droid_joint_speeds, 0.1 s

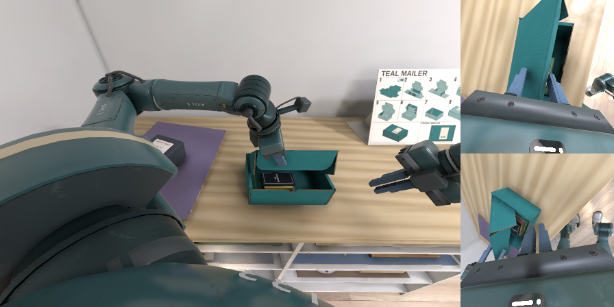R joints 83 22 -77 80 -81 74 61, 519 16 145, -2 50 -87, -10 -86 -50, 8. L joints 84 71 -78 132 -108 74 15, 432 232 155, 48 -16 -87, -67 -70 -24, 42. Torso joints 377. Base. Head 47 41. Camera 86 61 473, 51 55 -66, 73 -68 0

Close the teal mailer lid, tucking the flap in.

[-0.32, 0.00, 0.43, -0.62, 0.30, -0.18, -2.28, 1.00, -0.16, -0.32, -0.26, 0.31, -0.91, 0.44, 0.49, 0.63, 0.000, 0.000, 0.000, 0.00, 0.00, 0.00]
